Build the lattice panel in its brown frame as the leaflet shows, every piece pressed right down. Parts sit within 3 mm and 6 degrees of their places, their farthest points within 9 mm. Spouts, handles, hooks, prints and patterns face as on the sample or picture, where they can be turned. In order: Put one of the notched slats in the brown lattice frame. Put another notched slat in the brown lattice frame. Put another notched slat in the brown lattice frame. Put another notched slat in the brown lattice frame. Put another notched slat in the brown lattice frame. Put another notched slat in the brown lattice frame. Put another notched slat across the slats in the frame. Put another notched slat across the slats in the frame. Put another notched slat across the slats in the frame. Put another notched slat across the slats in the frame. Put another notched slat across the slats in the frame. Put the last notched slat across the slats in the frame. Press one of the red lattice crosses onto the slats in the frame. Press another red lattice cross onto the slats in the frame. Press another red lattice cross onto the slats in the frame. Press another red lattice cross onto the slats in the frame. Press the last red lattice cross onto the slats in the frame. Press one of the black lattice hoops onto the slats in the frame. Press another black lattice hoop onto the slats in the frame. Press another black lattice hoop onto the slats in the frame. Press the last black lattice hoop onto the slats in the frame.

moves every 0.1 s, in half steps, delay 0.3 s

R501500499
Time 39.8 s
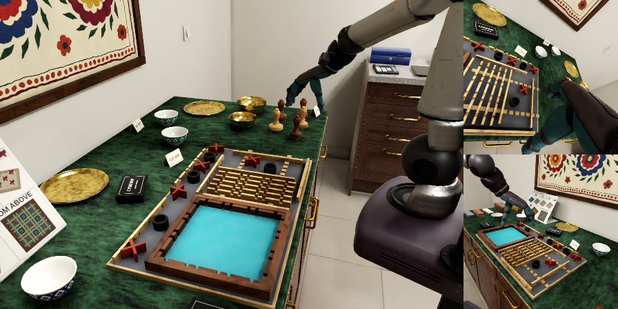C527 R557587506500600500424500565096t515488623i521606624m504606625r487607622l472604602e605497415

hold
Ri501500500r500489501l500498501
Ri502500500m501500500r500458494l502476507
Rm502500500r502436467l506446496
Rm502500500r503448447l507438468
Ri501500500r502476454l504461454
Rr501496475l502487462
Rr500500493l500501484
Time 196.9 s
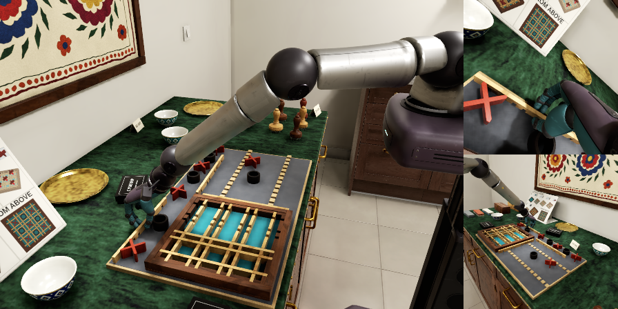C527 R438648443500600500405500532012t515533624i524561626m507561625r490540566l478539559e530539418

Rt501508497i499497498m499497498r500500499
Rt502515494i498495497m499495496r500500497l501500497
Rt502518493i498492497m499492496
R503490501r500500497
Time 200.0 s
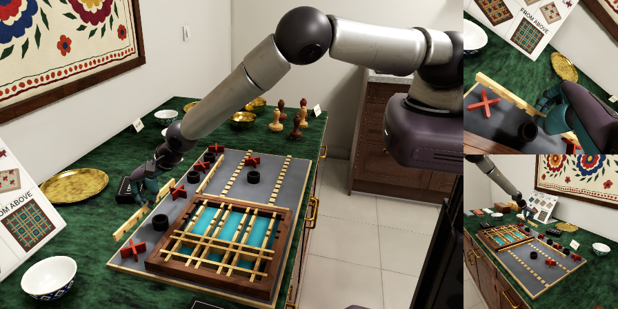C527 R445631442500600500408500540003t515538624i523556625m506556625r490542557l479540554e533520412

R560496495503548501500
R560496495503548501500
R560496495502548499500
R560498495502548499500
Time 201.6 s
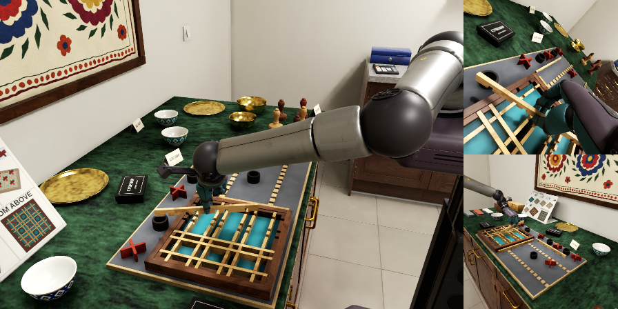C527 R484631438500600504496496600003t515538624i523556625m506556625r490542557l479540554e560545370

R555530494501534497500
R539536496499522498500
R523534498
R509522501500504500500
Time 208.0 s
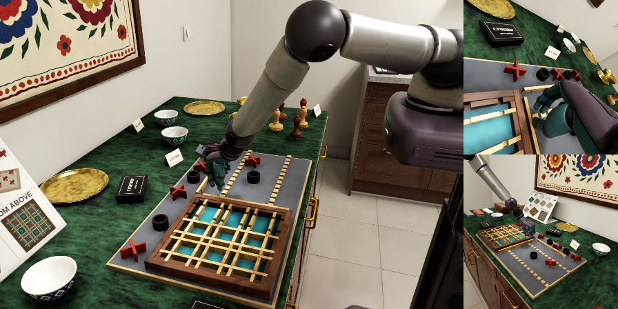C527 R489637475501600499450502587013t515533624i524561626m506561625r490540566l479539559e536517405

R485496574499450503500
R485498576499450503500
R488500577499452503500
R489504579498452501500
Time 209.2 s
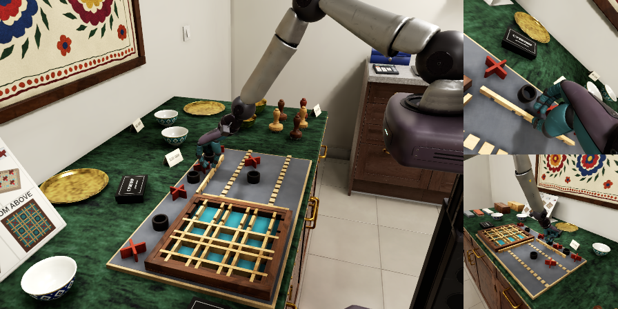C527 R481640512500600500404500530013t515533624i524561626m506561625r490540566l479539559e553512494

hold
hold
hold
hold
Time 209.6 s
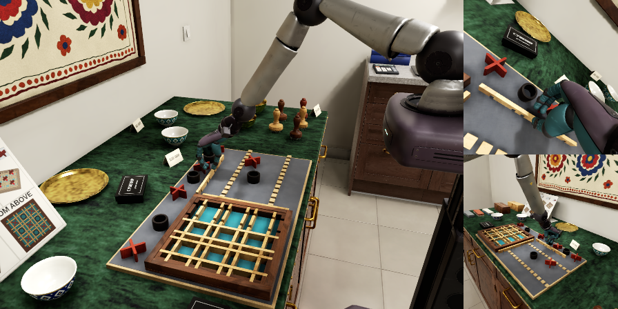C527 R481641512500600500404500529013t515533624i524561626m506561625r490540566l479539559e554514496

R501498497
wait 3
R503516497
R503532497
R504540499
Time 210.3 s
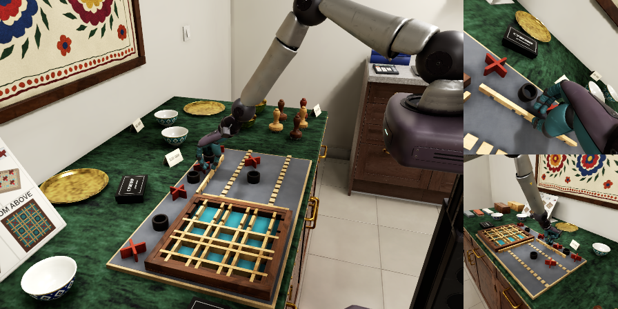C527 R481641512500600500404500529013t515533624i524561626m506561625r490540566l479539559e554514496

R500534500
R502522499
R502510499
hold
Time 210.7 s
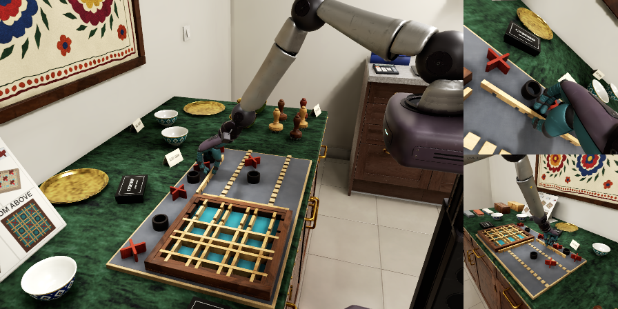C527 R481645512500600500404500529013t515533624i524561626m506561625r490540566l479539559e553518496

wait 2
Rt500505500i500495500m500495500
hold
Ri500494500m500495500
Rt500503500i500494500m500495500
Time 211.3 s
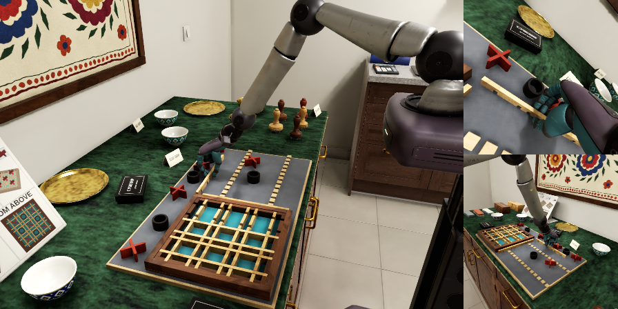C527 R481648512500600500404500529013t515533624i524561626m506561625r490540566l479539559e553520497

Rt500503499i499498499m500498499
Rt501511497i499496498m500496498r500501499l500500499
Rt502518493i498494497m499494496r500500497l501500497
Rt502518493i498493497m499493496
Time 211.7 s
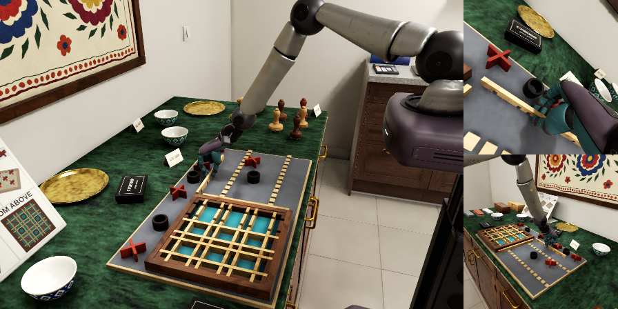C527 R481648512500600500404500529005t515536625i524556626m506556626r490540566l479539559e553520497

R502496499t502518493i498491497m499491496r500500497
R502484499r500500497l500500498
R502466499t502516494l500500498
R502438499r500500497l500500498
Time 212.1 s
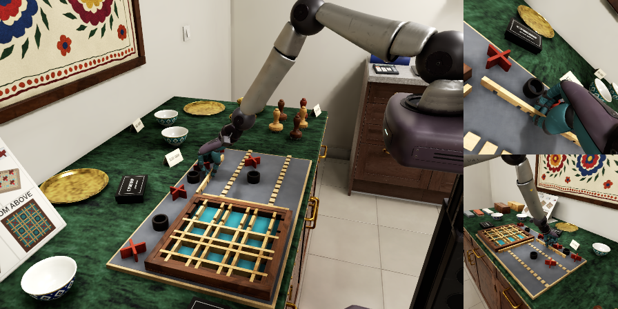C527 R481648512500600500404500529003t515538624i524556626m506556625r490540563l479539557e553520497

R502420499r500500497l500501498
R502414499
R502424499r500501498l500501498
R501450497
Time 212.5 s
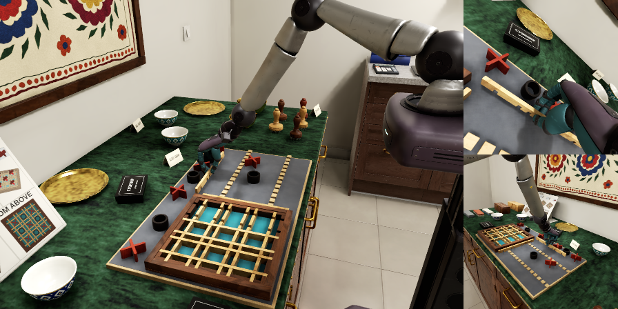C527 R481644512500600500404500529003t515538624i524556626m506556625r490540560l479539555e553516496

R502474499
Rr499501499l500501499
hold
hold
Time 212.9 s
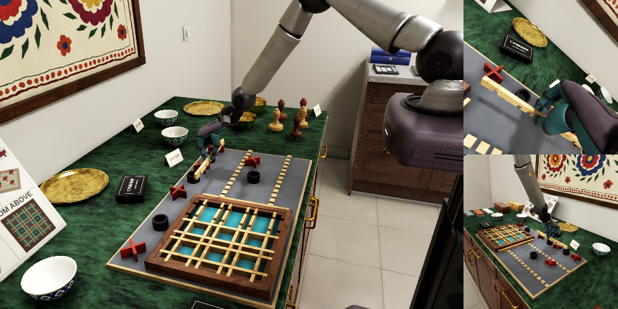C527 R481631512500600500404500529003t515538624i524556626m506556625r490541558l478541552e556506494

Rr500501499l501499503
hold
hold
Rl501499502
hold
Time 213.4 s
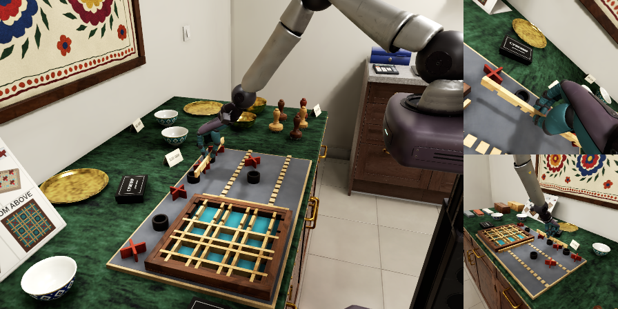C527 R481630512500600500404500529003t515538624i524556626m506556625r490542557l478541553e556505494

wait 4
R505498475500504500500
R512498451500512500500
R514498429500524500500
R519498425503536501500
R519498425503544501500
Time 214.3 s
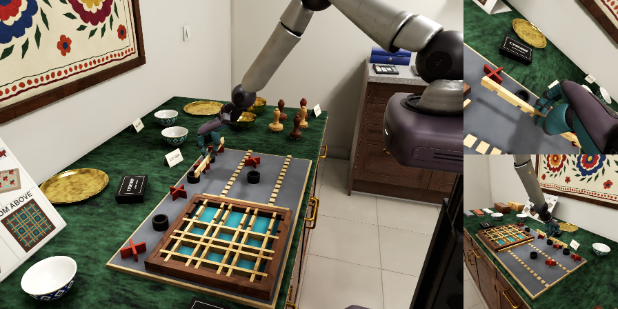C527 R481630512500600500404500529003t515538624i524556626m506556625r490542556l479540555e556504494

R519498429503550501500
R518496434503550501500
R518498434503552501500
R518498434503550501500
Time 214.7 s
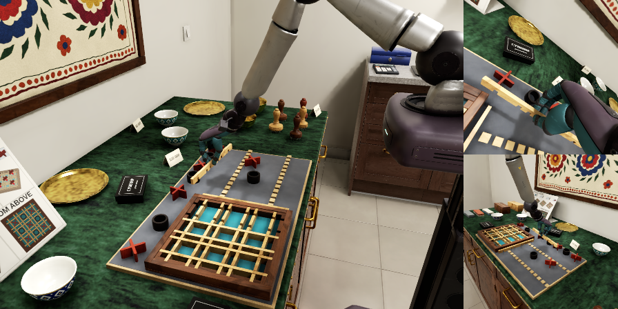C527 R484630499500600500411500545003t515538624i524556626m506556625r490542556l479540555e545499474

R517500432503550501500
R518500434504550499500
R517500432504552499500
R512496429503550501500
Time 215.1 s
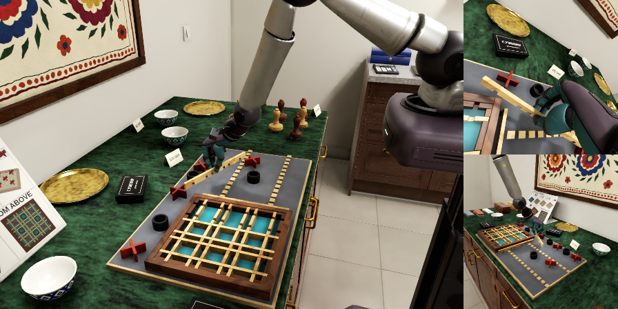C527 R487630488499600501428499569003t515538624i524556626m506556625r490542556l479540555e536499443

R509492426503550503500
R510492428503548503500
R515494431504550500500
R516496434504550500500
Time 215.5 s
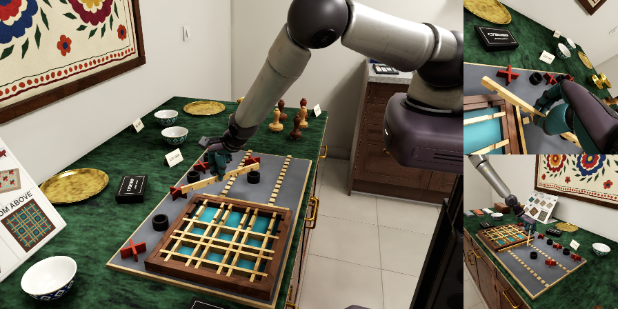C527 R490631478501600502449498586003t515538624i524556626m506556625r490542556l479540555e538516401

R518498434504552499500
R518500434502550499500
R518500434502550499500
R518504434502550499500
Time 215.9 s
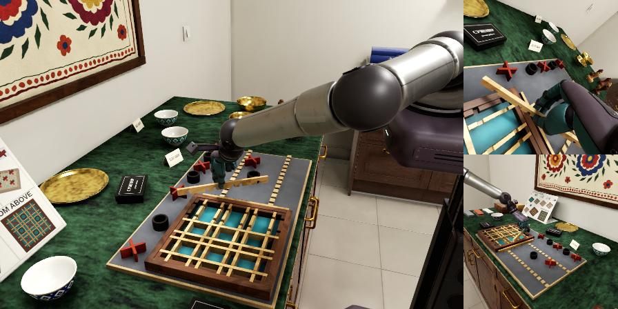C527 R492630464500600504478496598003t515538624i524556626m506556625r490542556l479540555e553540376

R518510434502550499500
R517522436502544499500
R515536443499534498500e507532502
R511540462499520498500
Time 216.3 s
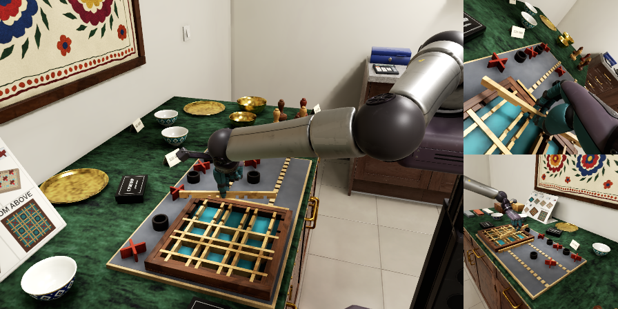C527 R494630453502600506507494600003t515538624i524556626m506556625r490542556l479540555e559548371

R507536478
R504524494500504500500
hold
hold
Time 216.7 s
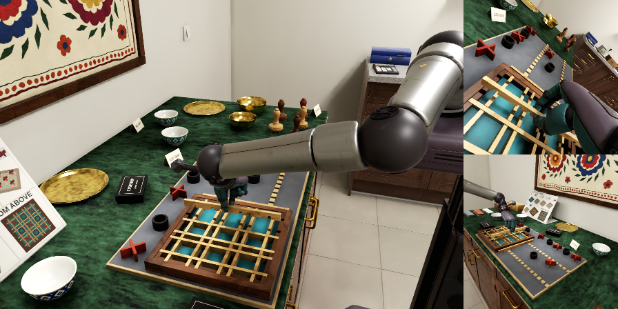C527 R496635443503600506528493596003t515538624i524556626m506556625r490542556l479540555e561553371

R503500501498500501500
hold
R503498501
R503500501
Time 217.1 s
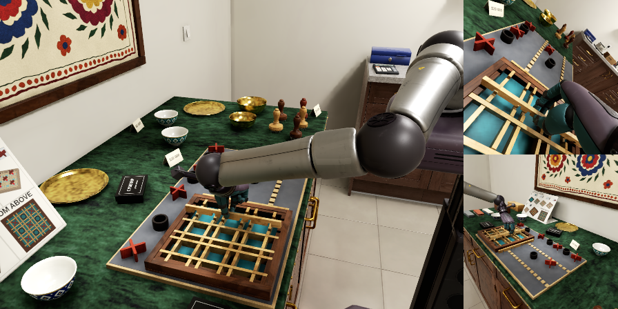C527 R497638442504600506530493595003t515538624i524556626m506556625r490542556l479540555e561555371

R503506501498498501500
R505510502
R503510503
R503508501
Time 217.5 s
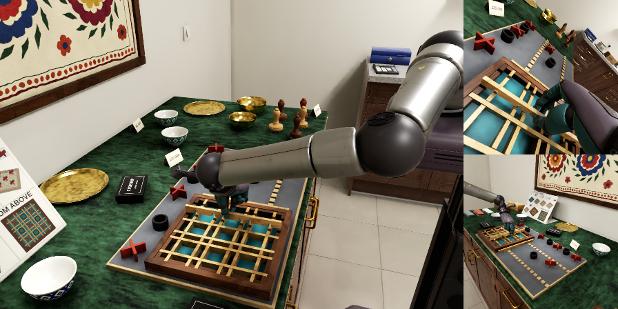C527 R497639442503600505530494595003t515538624i524556626m506556625r490542556l479540555e561555371

R501506502
R501506502
R501506502
R501508502501500502500
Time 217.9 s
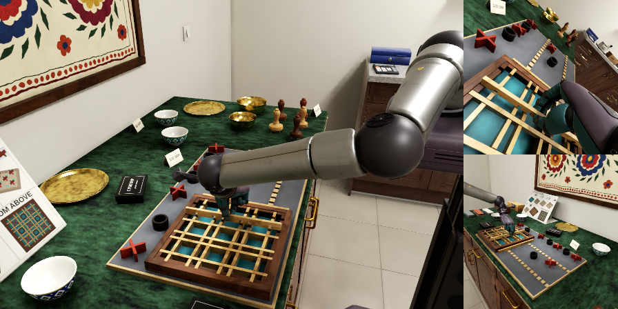C527 R497640442503600505529495595003t515538624i524556626m506556625r490542556l479540555e560555372

R503508501
R503506501501500504500
R504506500
hold
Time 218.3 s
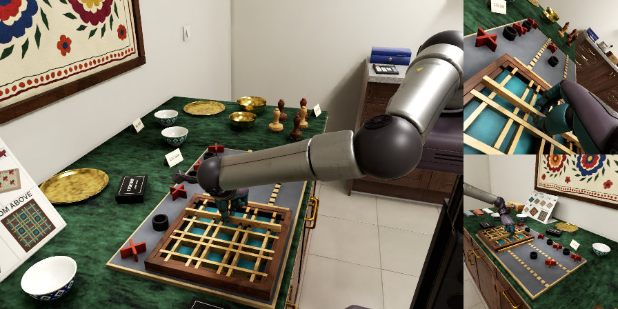C527 R497642442503600505529494595003t515538624i524556626m506556625r490542556l479540555e560556372

R503506501
hold
hold
hold
